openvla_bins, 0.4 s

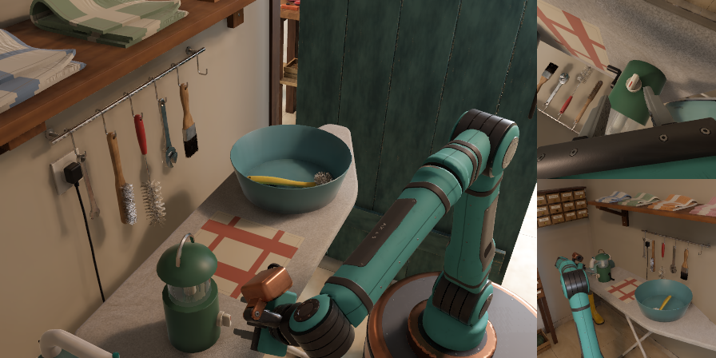R -46 263 1039, -58 11 81, -20 94 -28, 50. Camera 1786, 0 -82 -57

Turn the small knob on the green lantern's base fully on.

128 132 126 131 127 128 123
